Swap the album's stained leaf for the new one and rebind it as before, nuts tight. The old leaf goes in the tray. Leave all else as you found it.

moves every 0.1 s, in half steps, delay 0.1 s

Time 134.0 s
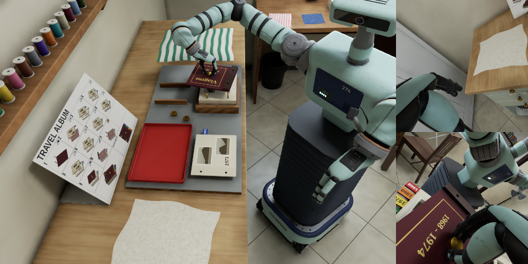C549 R498686497503600497596497471016t511523604i520551605m505553605e531644545 L567649333500600500583500556081t513510603i518411604m503410605e652634327

R492494497502464501500
R492494497502464501500
R493496495500464500500
R493496495500464500500t503520494m499488495
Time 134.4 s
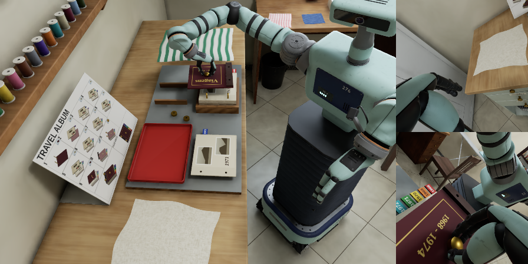C549 R495686496503600498600497495016t511523604i520551605m505553605e528644541 L567649333500600500583500556081t513510603i518411604m503410605e652634327

R493496495500464500500
R493496495500462500500e486474468
R493496495502462501500e490468469
R493494495500464503500e490470469
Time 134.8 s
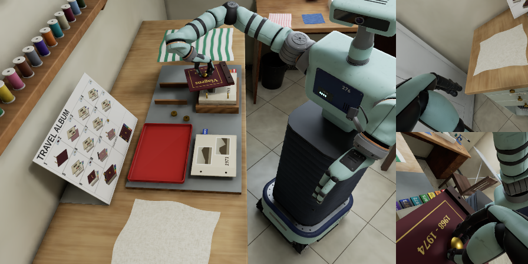C549 R493686495504600499597497523015t512523604i520550605m504552605e524641535 L567649333500600500583500556081t513510603i518411604m503410605e652634327

R492496497499464502500e494470471
R492496497500464500500e493470468
R491494496500464500500e494468467
R491494496500464500500e495474469
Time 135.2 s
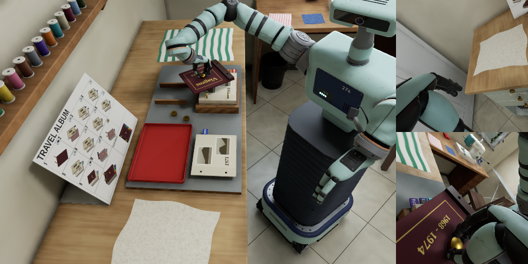C549 R491686495504600499587497550015t512523604i520550605m504552606e523634529 L567649333500600500583500556081t513510603i518411604m503410605e652634327

R493496495502464501500e497478473
R493496495502464501500
R492494497500464500500
R491496496500464500500
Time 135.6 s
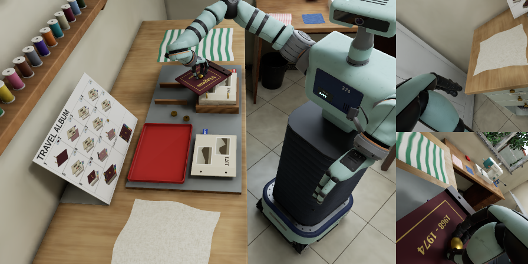C549 R488686493503600501567497574015t512523604i520550605m504552606e523628524 L567649333500600500583500556081t513510603i518411604m503410605e652635327

R486496495500464500500
R478498497499464502500
R458500497499464502500
R435502498502464501500
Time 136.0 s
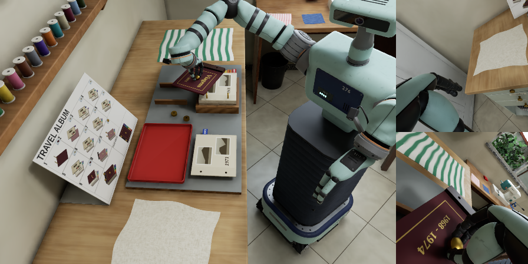C549 R483687493503600501547498588015t512523604i520550605m504552606e523627522 L567649333500600500583500556081t513510603i518411604m503410605e652635327

R416506497502464501500
R406510497499466502500e471526448
R405520499500468503500e469538446
R417532500500472503500e471546450
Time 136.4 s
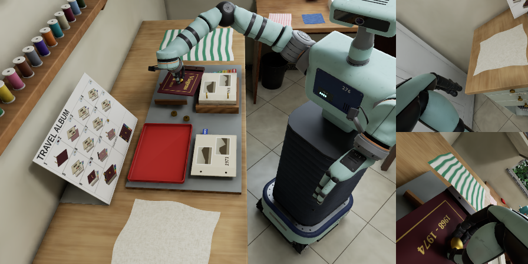C549 R461691492503600502519497598015t512523604i520550605m504552606e516632508 L567649333500600500583500556081t513510603i518411604m503410605e652634327

R448556500499478504500
R480574501499488504500t501520493m501489494
R497564500500494503500
R503542502
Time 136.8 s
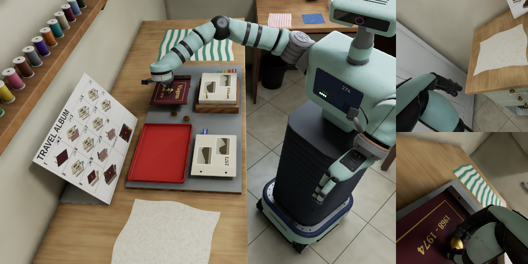C549 R453704492502600503508497600015t512523604i520550605m505552605e513640505 L567649333500600500583500556081t513510603i518411604m503410605e652634327

R504526501
R504514501499500502500
hold
hold
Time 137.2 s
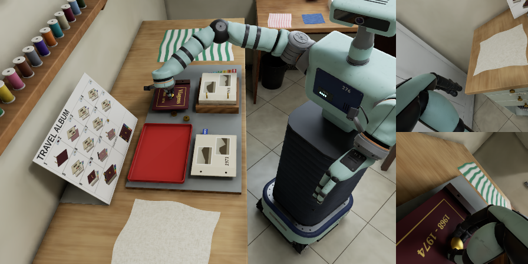C549 R453709492501600502507498600015t511523604i520550605m506552605e512644505 L567649333500600500583500556081t513510603i518411604m503410605e652634327

hold
R502498501t502515495i498493497m499491496
Rt501505499i499498499m500497499
R502498501500502500500t500499500i500501500m500501500
Rt500499500i500501500
Rt500499500i500502500m500502500
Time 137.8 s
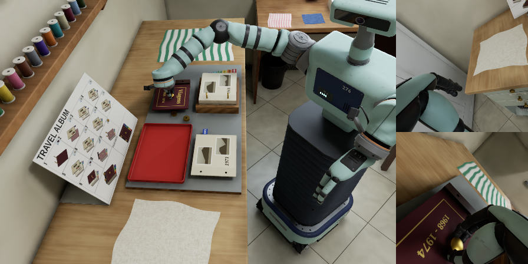C549 R453709492501600502508498600019t511521604i520552605m505554605e512644505 L567649333500600500583500556081t513510603i518411604m503410605e652634327

R503494500t500498500i500502500m500502500
R503480500t501495500i500508500m500506500
R503462502t501492500i500510500m500509500
R503446502493500500500t501495500m500507500
R505442503484498501500t501498500
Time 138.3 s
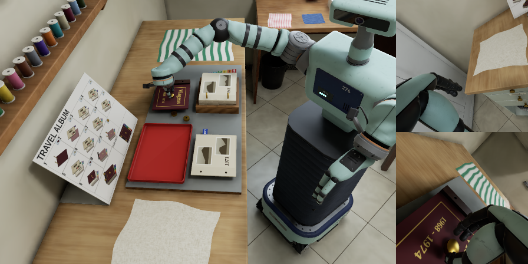C549 R453704492502600501508499600032t512516604i520560605m505561605e513640507 L567649333500600500583500556081t513510603i518411604m503410605e652634327

R504458505476498503500
R503480507469500502500
R503490507466502503500
R503490507466502503500
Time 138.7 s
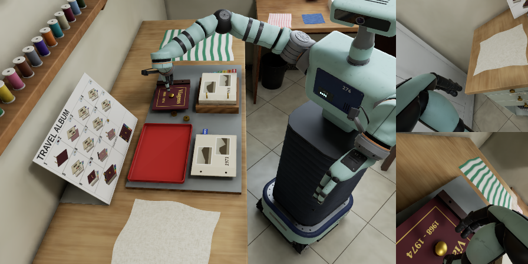C549 R454697492500599485507515599036t512515604i520563605m505563605e515637514 L567649333500600500583500556081t513510603i518411604m503410605e652634327

R504490508466502503500
R505490506465502505500
R504490505465500505500
R504490505466500503500
